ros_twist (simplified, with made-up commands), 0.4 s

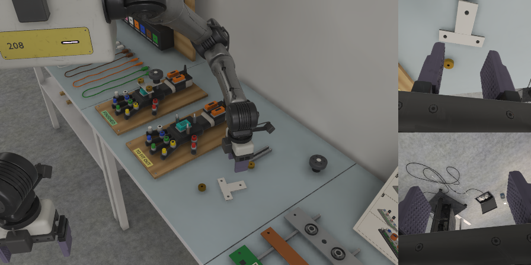R 518 13 336, 0 0 -100, 0 100 0, 94. L 146 466 118, 0 0 -100, 99 15 0, 46. Base. Camera 936 260 958, -74 8 -67, 12 99 -1

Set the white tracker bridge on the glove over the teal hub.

right_twist: {linear: {x: 0.000, y: 0.000, z: 0.000}, angular: {x: 0.00, y: 0.00, z: 0.00}}
right_gripper: {position: 0.094}
left_twist: {linear: {x: 0.001, y: -0.003, z: -0.140}, angular: {x: -0.02, y: -0.02, z: 0.02}}
left_gripper: {position: 0.046}
cmd_vel: {linear: {x: 0.000, y: 0.000}, angular: {z: 0.000}}
